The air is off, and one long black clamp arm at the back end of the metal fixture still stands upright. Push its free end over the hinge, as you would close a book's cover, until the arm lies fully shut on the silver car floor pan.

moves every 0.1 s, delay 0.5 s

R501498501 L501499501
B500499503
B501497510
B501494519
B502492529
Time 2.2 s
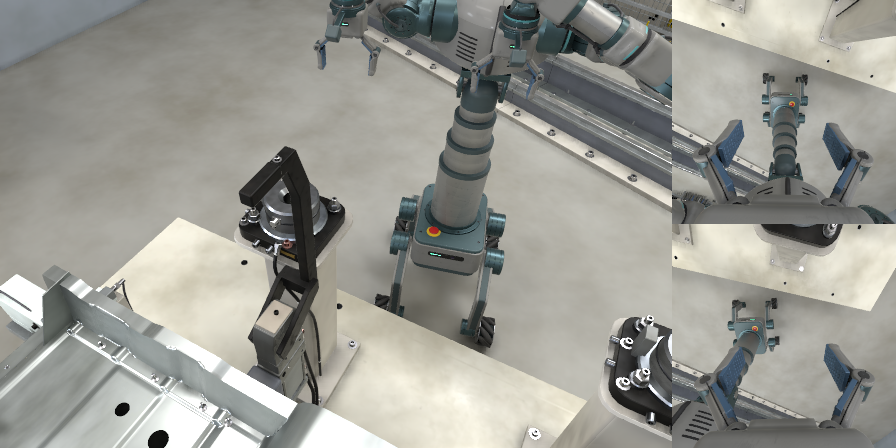C545 R505628490501600500403501526096e477573566 L581628470500600500403499525096e652610456

B502489538
R501499501 L501498501 B503486547
B504484555
B505482562
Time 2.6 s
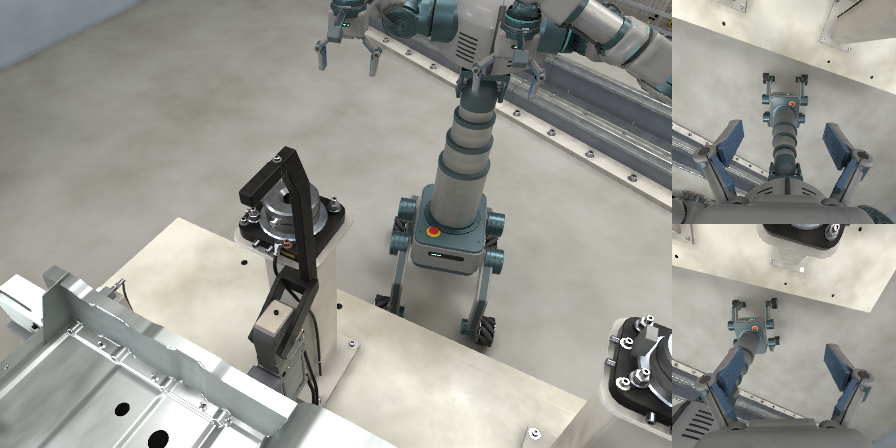C545 R506628488501600500403501524096e476573565 L583628470500600500403500523096e652610456

B505480568
B505479574
B506478578
B506477580
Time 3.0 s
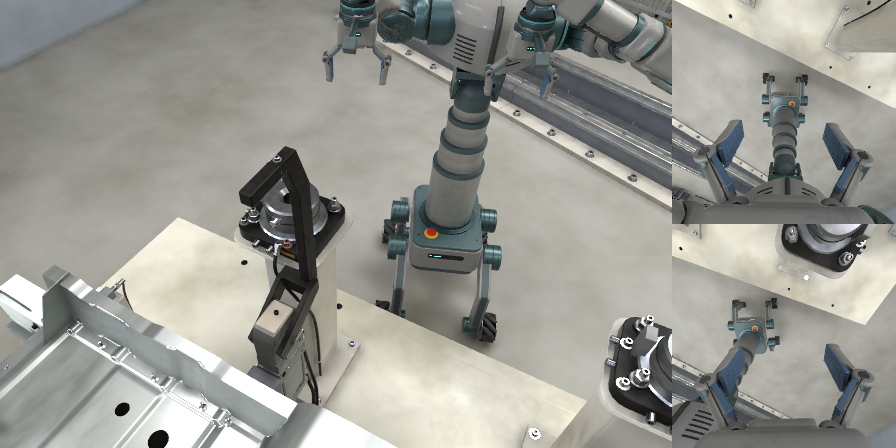C545 R511628477501600500401501512096e472573551 L589628468499600500401499511096e659610463

B506477582
L501499501 B506477581
B507477580
B506477578
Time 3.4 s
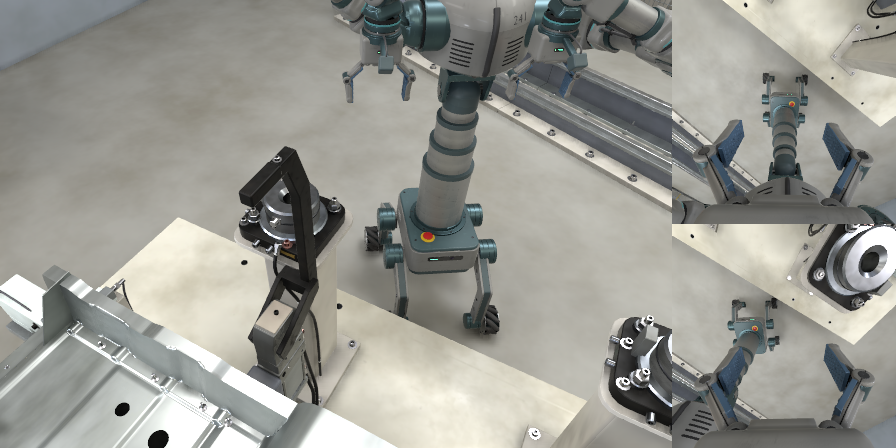C545 R522628460501600501400501491096e469573525 L600628467500600500401500490096e670610476

B506478575
B505480571
B505481566
B504483558
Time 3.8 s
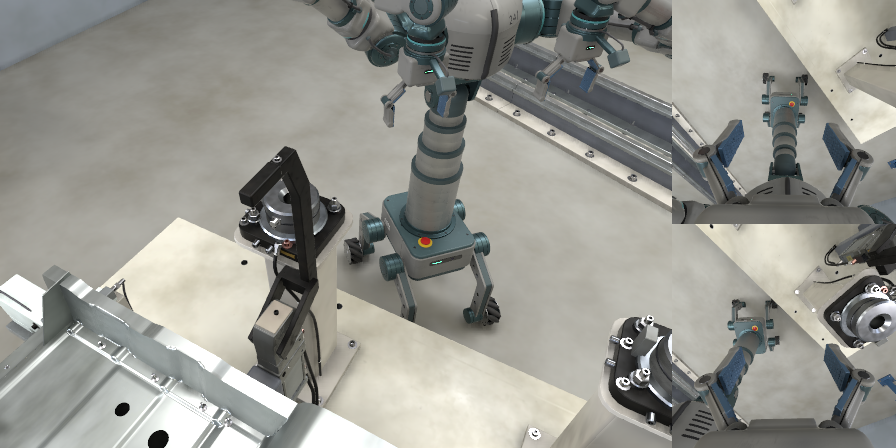C545 R539628443501600501406501467096e472573494 L614628469499600500406499466096e679610494

B504485551
B503488543
B502490534
B501493524
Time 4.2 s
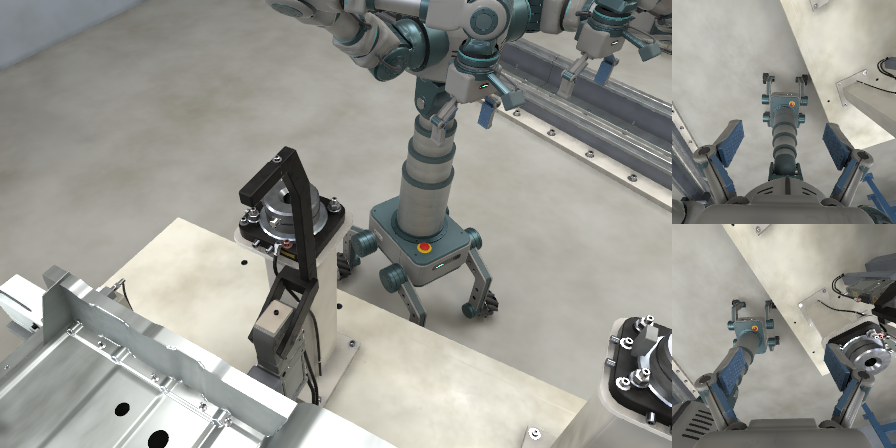C545 R558628432500600501415501447096e482573466 L625628474499600500416500446096e683610513

B501496514
hold
hold
hold
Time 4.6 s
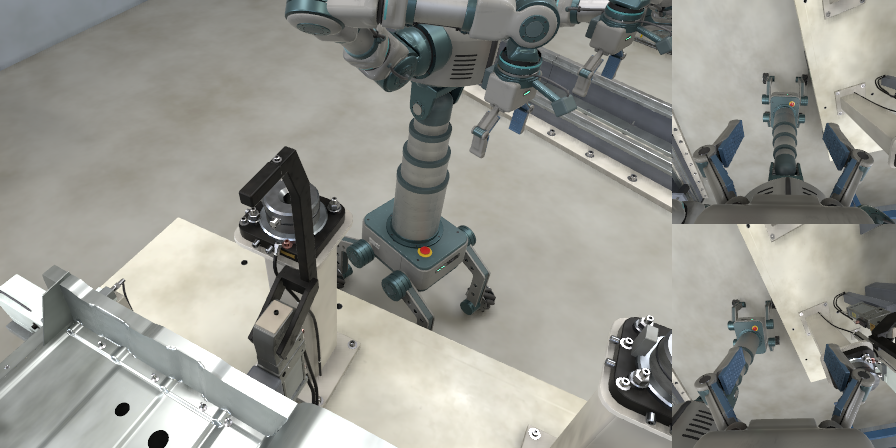C545 R571628427500600501424501435096e492573448 L631628478499600500424499435096e683610526

hold
hold
R488491498498509499460
R476483495496519498460
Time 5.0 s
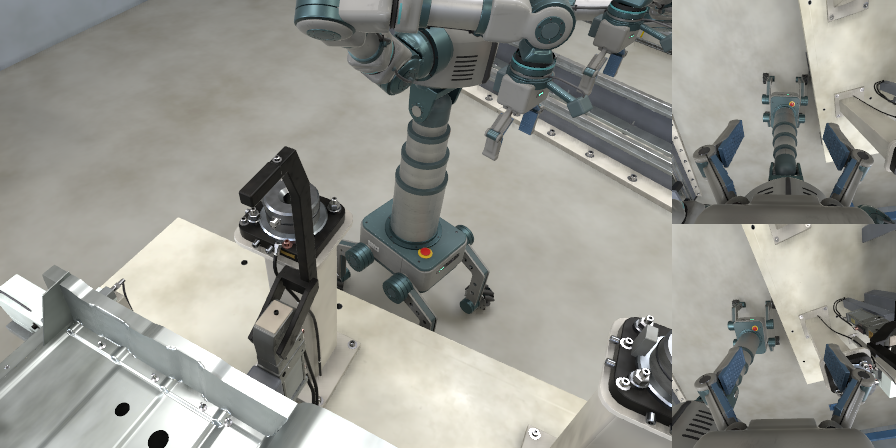C545 R575628426500600501426501432096e496573443 L633628479499600500427500432096e683610531

R465479495495528497460
R459480494494533497460
R456484494494534496460
R456489494493535496460
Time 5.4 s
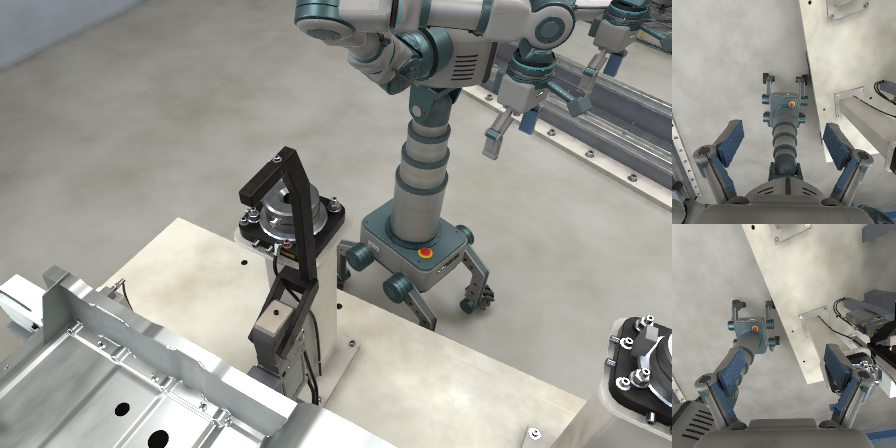C545 R574628426500600501425501434096e496573443 L633628479499600500427500432096e683610530

R457495495493535496472
R457499497493535496500
R458503498492535496500e473517522
R458506498492535496500e475508533
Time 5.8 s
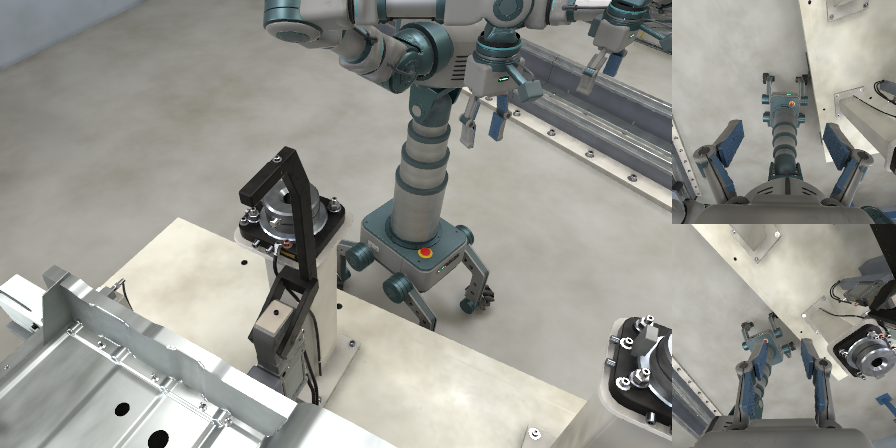C545 R559620422504600492405501470036e482577449 L633628479499600500427499432096e683610530

R459508499493535495500e477507535
R459511498493535495500e479508535
R461512497493535495500
R462514497493535494500
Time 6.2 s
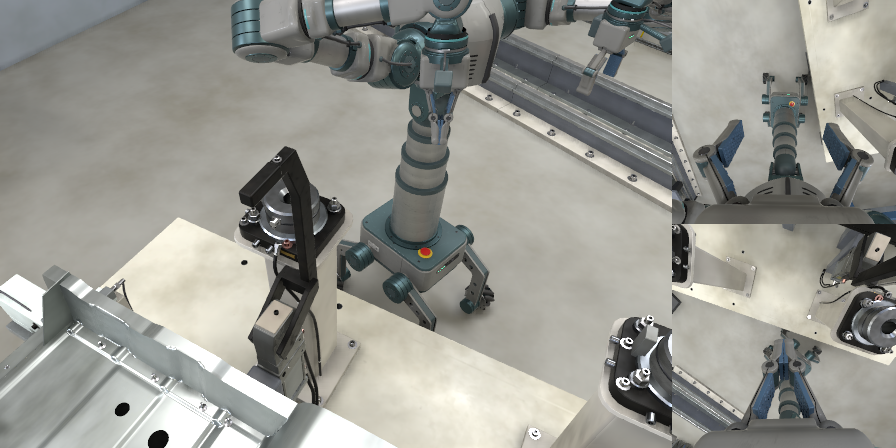C545 R540619420505598480403509520000e467589455 L633628479499600500427499432096e683610530

R463515497493535493500e488506531
R465515497493535493500e491506527
R467514495493535493500e495502523
R469514493493535492500
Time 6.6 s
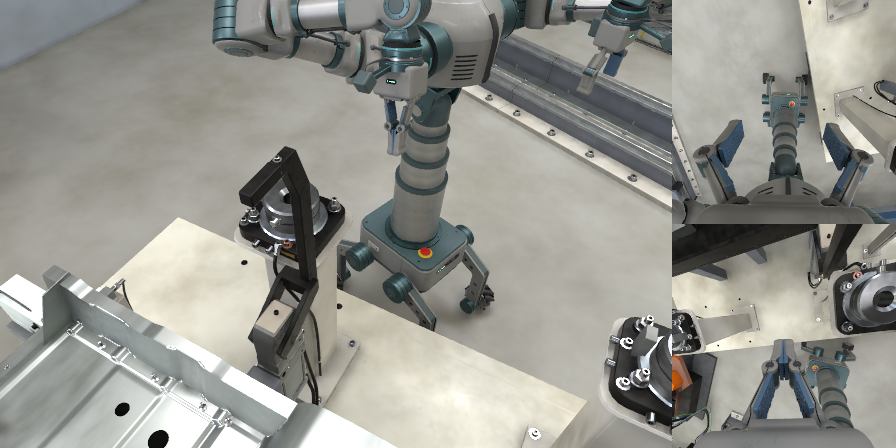C545 R523624418500595469426521564000e456593470 L633628479499600500427499432096e683610530

R472511492493535492500
R474509491494535492500
R477506489495535492500
R481503488495532492500
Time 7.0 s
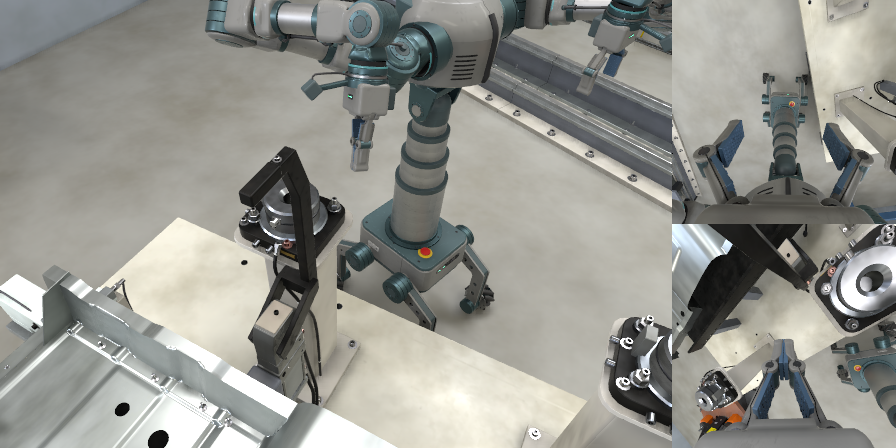C545 R508631416492592462469534589000e450596484 L633628479499600500427499432096e683610530

R485497486496520495500
R488491485
R489489484498501501500
R490490484498500502500
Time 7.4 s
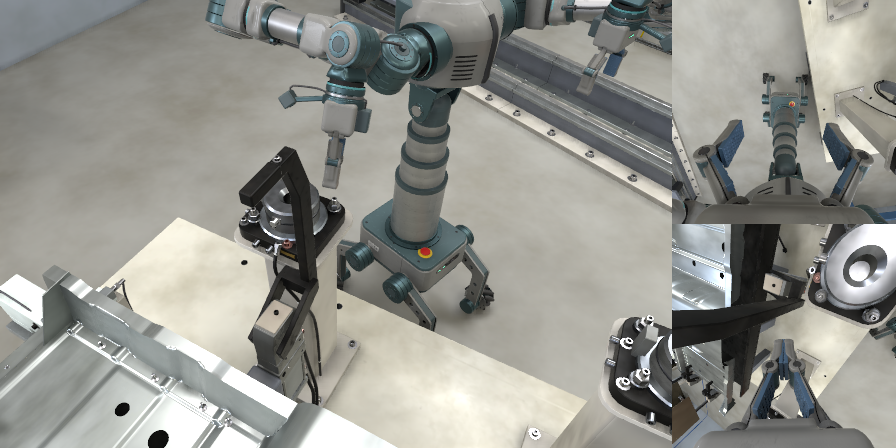C545 R496636411483590460521543588000e450595491 L633628479499600500427499432096e683610530

R488489479496500502500
R484487473494500502500
R481488469493500503500
R480489466
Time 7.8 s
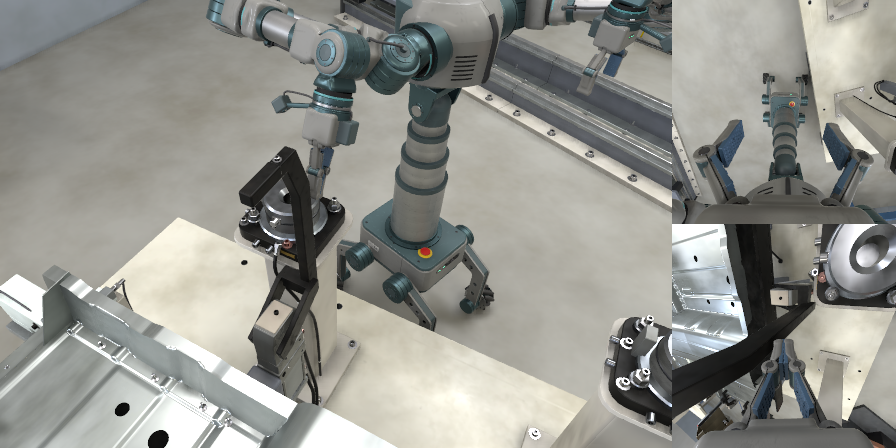C545 R490635404479590461544544578000e451593489 L633628479499600500427500432096e683610530

R479490465493499503500
R478492464492499503500
R478493464492500503500
R478495464492500503500
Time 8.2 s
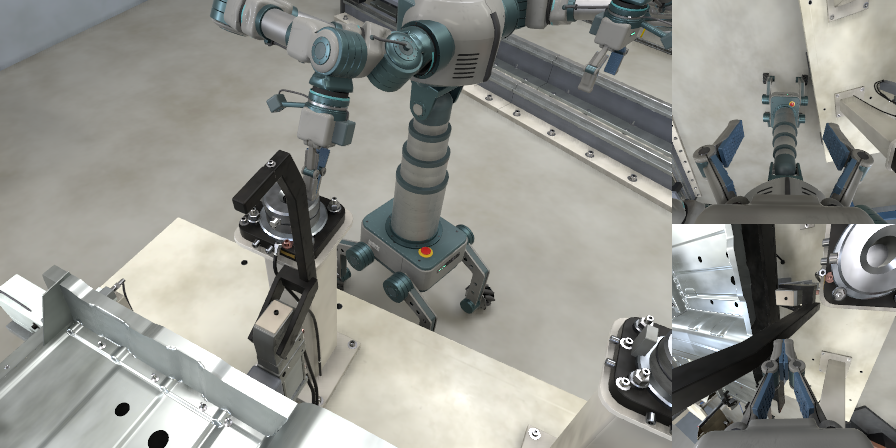C545 R488633401478590462544544578000e452593486 L634628481499600499427499432096e683610530

R478496464492500503500
R479498465493500503500
R479499465493499503500
R479500466493499503500
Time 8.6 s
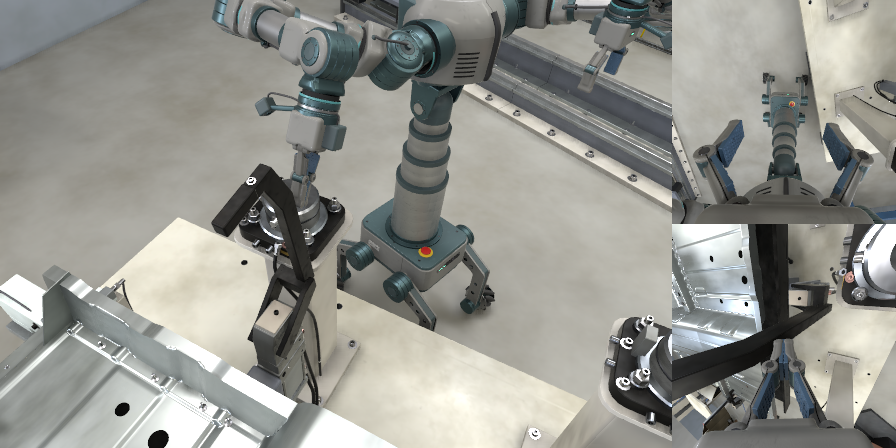C545 R484630394477588459543547577000e453593481 L634628481499600499427499432096e682610529

R480502467493500503500
R480503467e500506491
R481504468494499502500
R481505468494499502500
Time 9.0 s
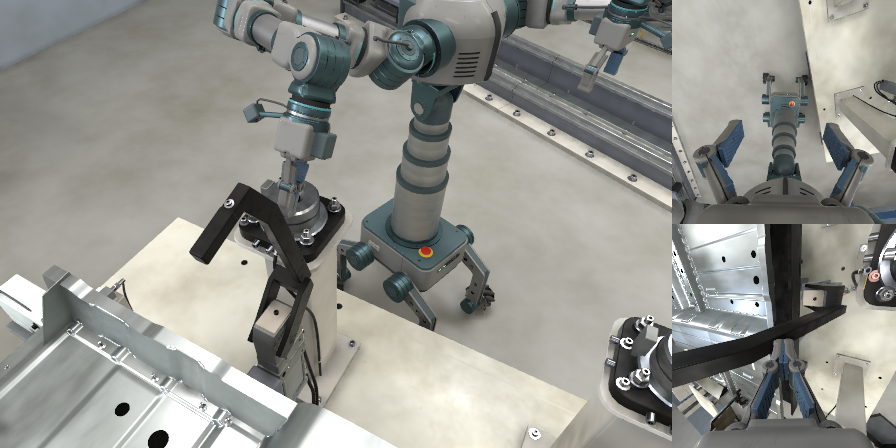C545 R480628386475586456542550575000e453593477 L634628481499600499427499432096e682610529

R481506469495500502500
R481506469495500502500
R482507469495500502500
R482508470495499502500
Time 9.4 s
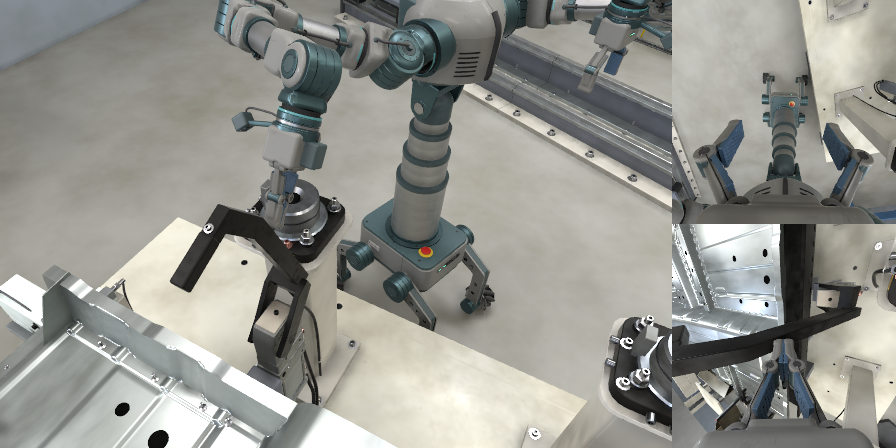C545 R476627379473584453541554574000e454595474 L634628481499600499427499432096e682610529

R482509471495499502500
R483509472
R486509476
R489508482497500501500
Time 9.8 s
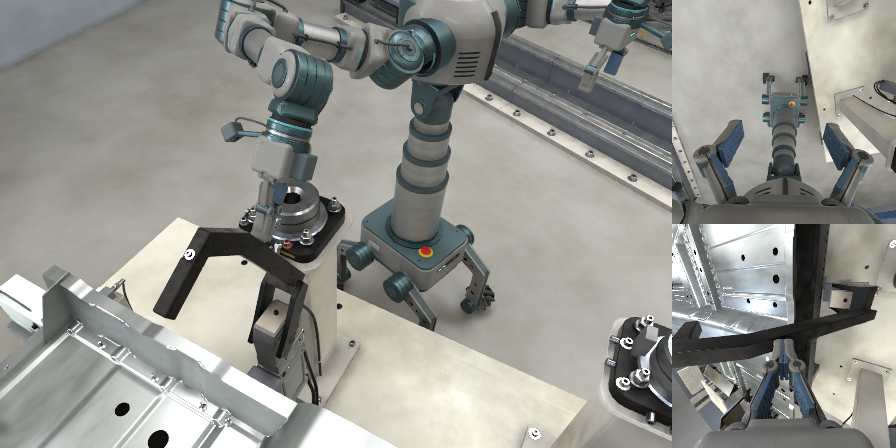C545 R473627373472582451540557572000e455596470 L634628481499600499427499432096e682610529

hold
hold
R493507489
R491508485
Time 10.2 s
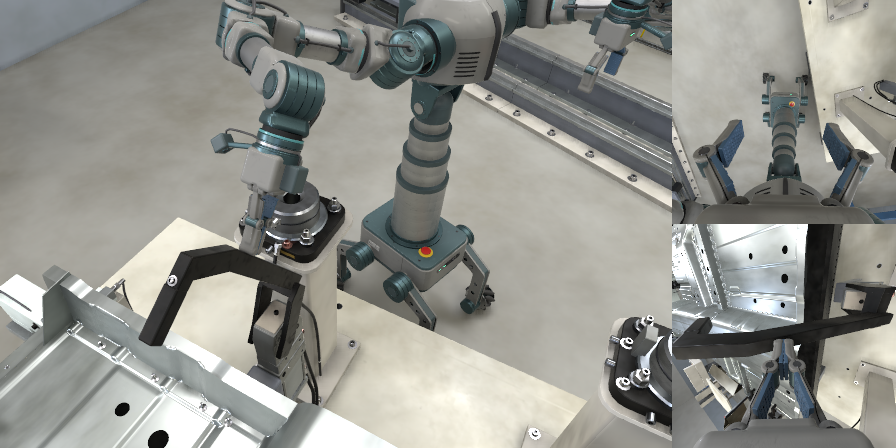C545 R469628367471580448539560570000e455597468 L634628481499600499427499432096e682610529

R489509481498499501500
R487510478497499501500
R486511475497500501500
R485512474498500501500
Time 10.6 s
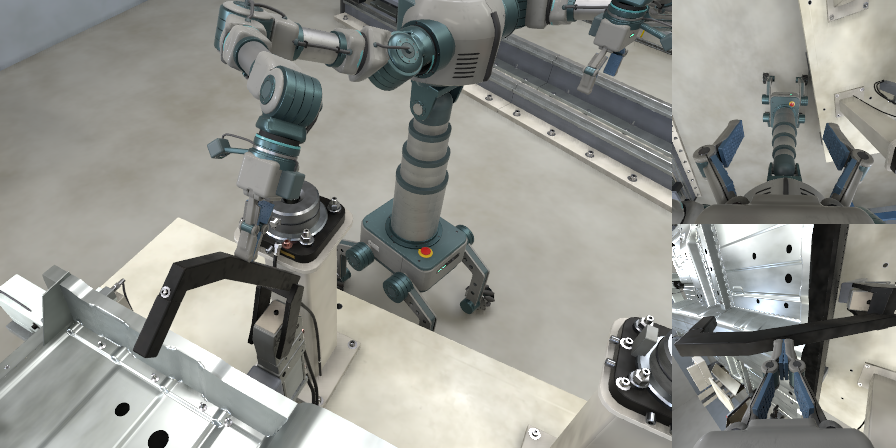C545 R468628365470579447539561569000e455597467 L633628480499600500427499432096e682610529

R485513473497499501500
R484514473497499501500
R484514473497499501500
R485515473497500502500
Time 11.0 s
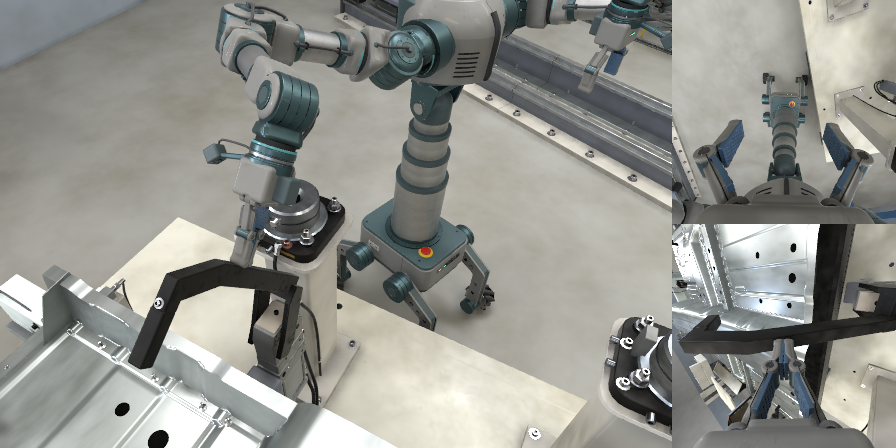C545 R467629363469578445538563568000e456598466 L634628481499600499427499432096e682610530

R485516474
R485516474498499501500
R485517474498499501500
R485518474497499501500
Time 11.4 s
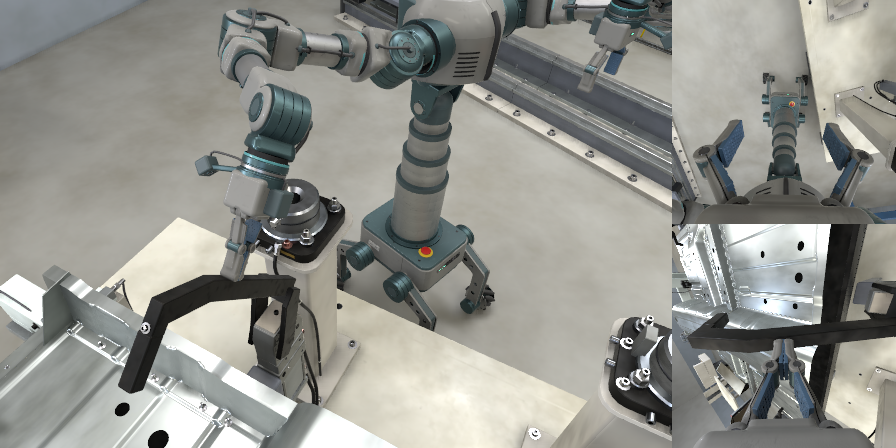C545 R464631358468576444537564567000e457600462 L634628481499600499427499432096e682610529

R485518474
R486519475498500502500
R486520475497500502500
R486520475
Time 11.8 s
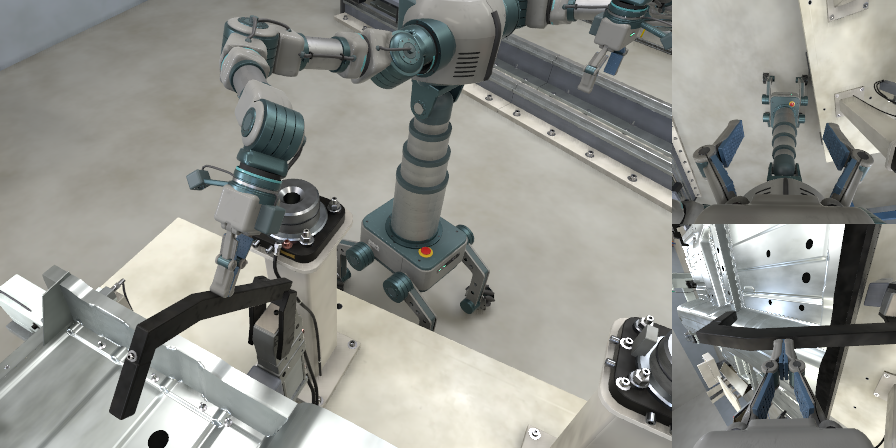C545 R461633352467575442536567565000e458602459 L634628481499600499427499432096e682610529

R486521475497499501500
R486522475
R487523475497500502500
R487523476
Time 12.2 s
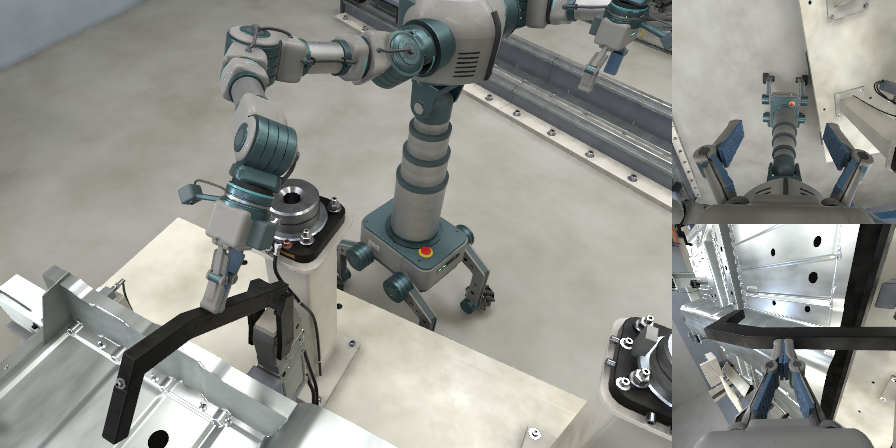C545 R458635347466573441536568564000e459605456 L634628481499600499427499432096e682610529

R487524476498499501500
R488524476498499501500
R488525477498499501500
R488525477498499501500
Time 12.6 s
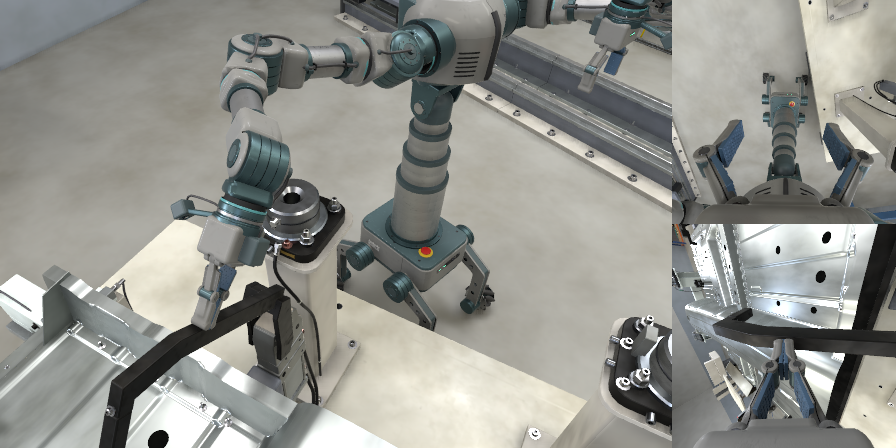C545 R455638343466571438535571562000e460607453 L634628481499600499427499432096e682610529

R489526478498499501500
R489526478498499501500
R489527478499499501500
R490527479499499501500
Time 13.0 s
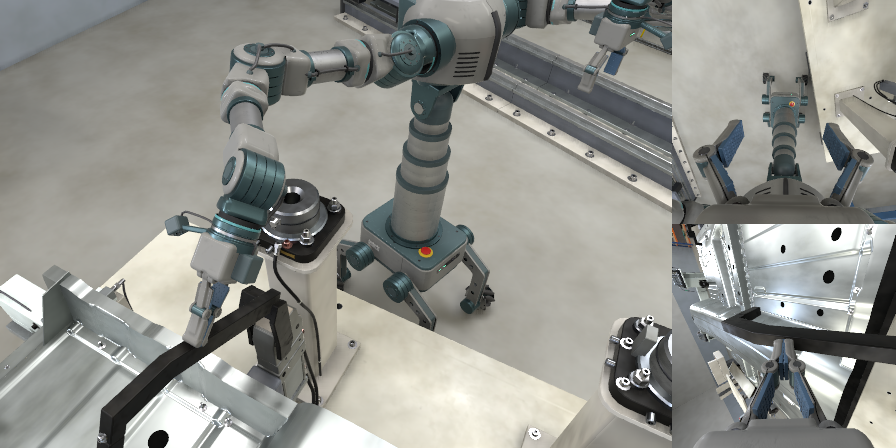C545 R453641338464568437534573560000e461610450 L634628481499600499427499432096e682610529

R490527479499499501500
R490527480499499501500
R491528480499499501500
R491528481
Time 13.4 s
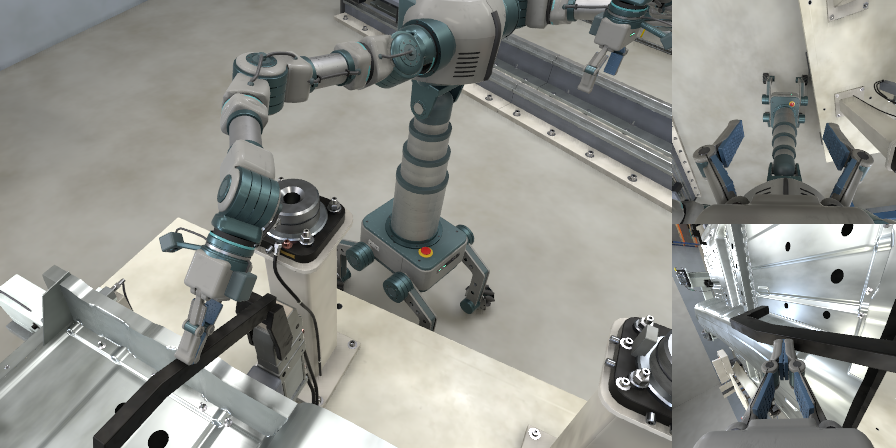C545 R450645334463566434533575557000e463613447 L634628481499600499427499432096e682610529

R492528481499499500500
R492528482499499500500
R492528482499499501500
R493529483
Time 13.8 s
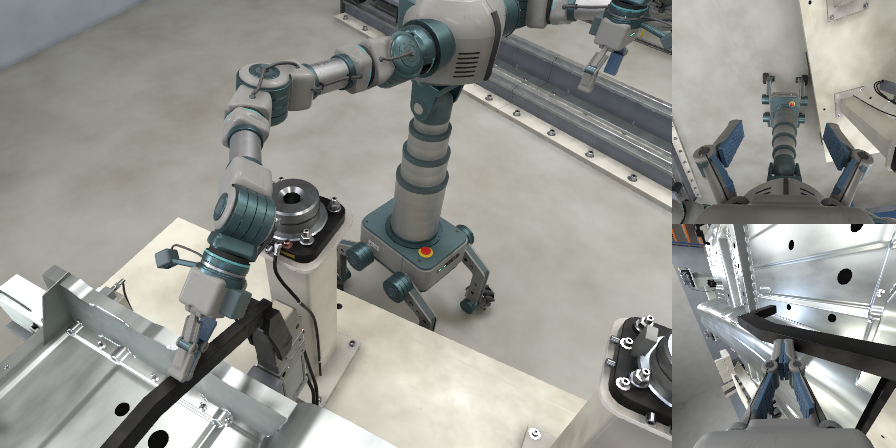C545 R448649330462564433531577555000e464617445 L634628481499600499427499432096e682610529

R493529483500499500500
R494529484500499500500
R494529485500499500500
R495529485500499500500
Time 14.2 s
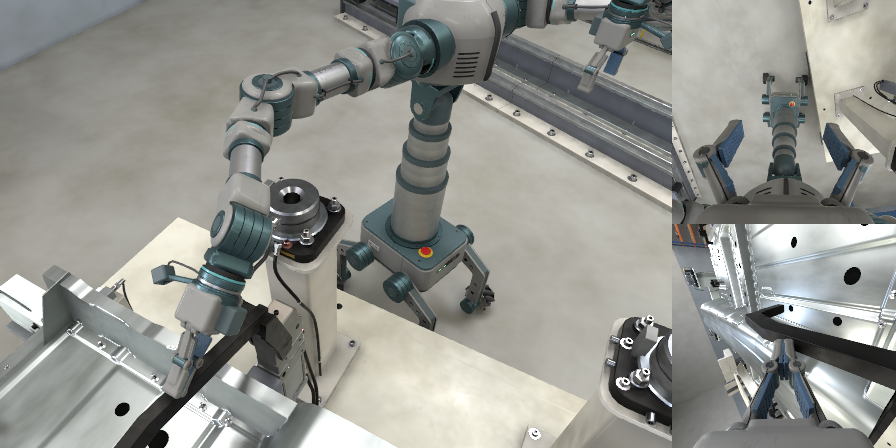C545 R446653327461561431530579553000e466620442 L634628481499600499427499432096e682610529

R495529485500499500500
R495529486500499500500
R496528487500499500500
R496528487500499500500
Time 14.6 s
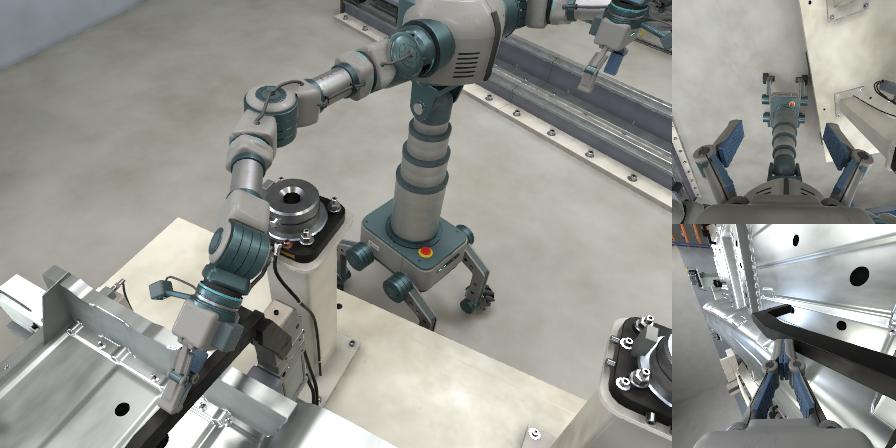C545 R444658323460559430529581551000e468624440 L634628481499600499427499432096e682610529

R497528488
R497527488500499499500
R498526489
R499522491501498500500
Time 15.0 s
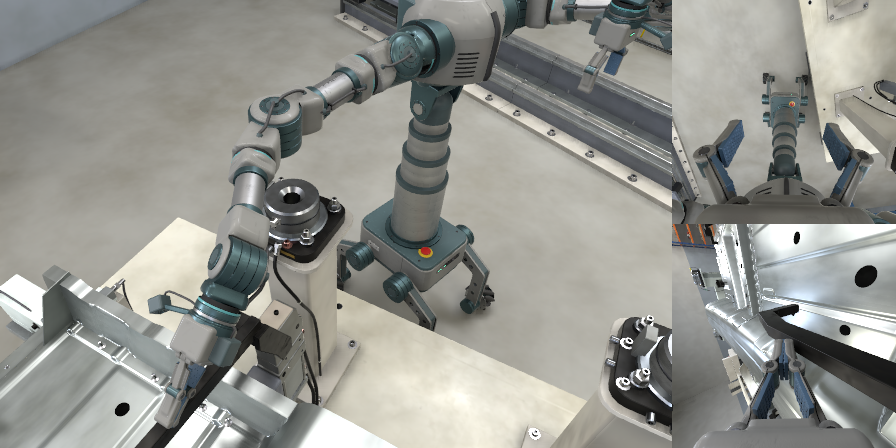C545 R443662321459557428528582549000e470628438 L634628481499600499427499432096e682610529

hold
R500519493502499499500
hold
hold
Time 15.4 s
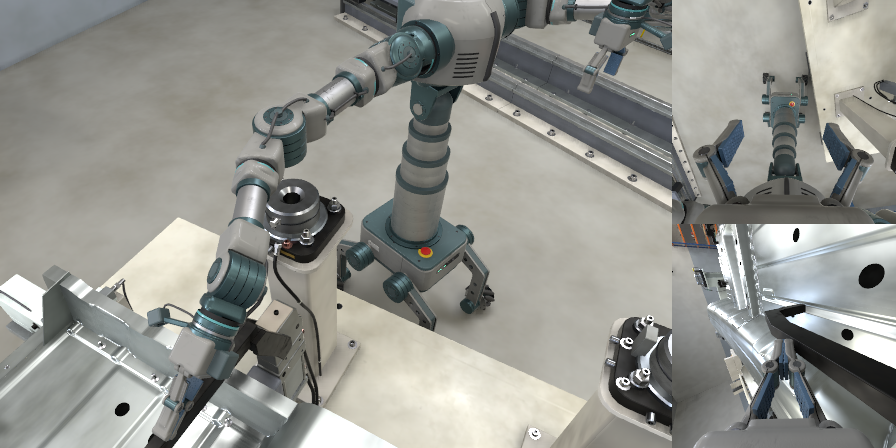C545 R441667318458555427527584547000e472632436 L634628480499600499427499432096e682610530

R500504493
R500489494
R501468499
R503447509499500499540
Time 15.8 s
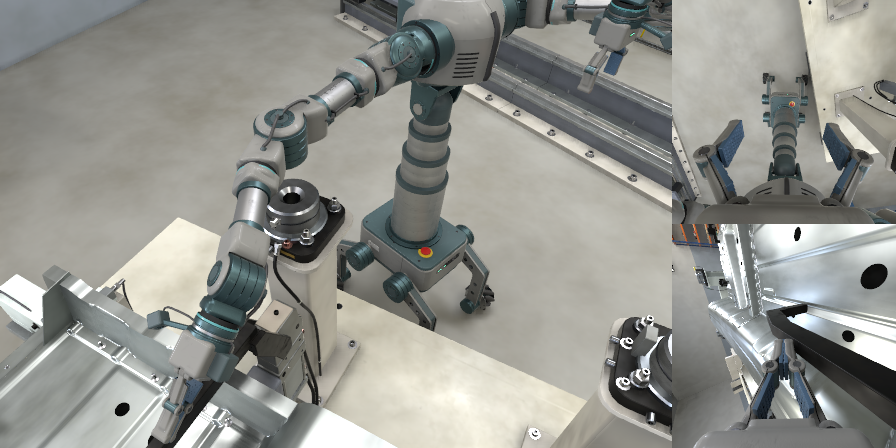C545 R441667318458554427526584547000e473633435 L634628481499600499427499432096e683610530

R507441520499500500540
R513442526500500500540
R517449532500500500540e482473522
R519456535500500500540e482474527
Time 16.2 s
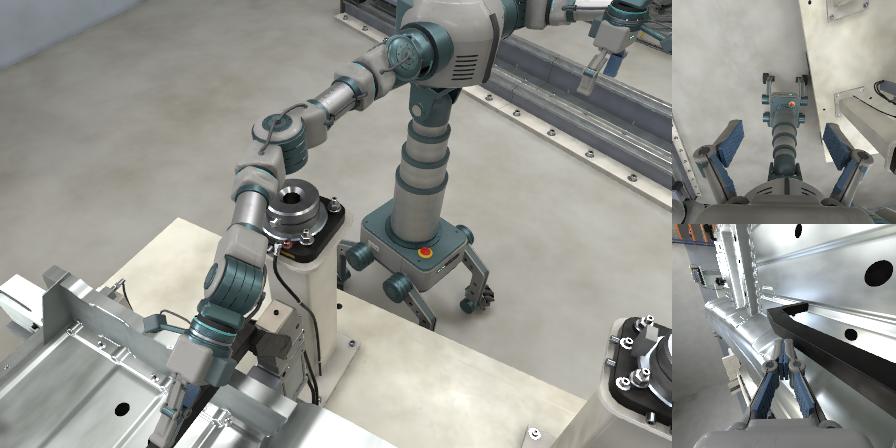C545 R441665316459556428527583549000e473633435 L633628478499600500427500432096e683610530

R518467536500500500540e485475525
R516476532500500500528e489480521
R510487520e494491512
hold
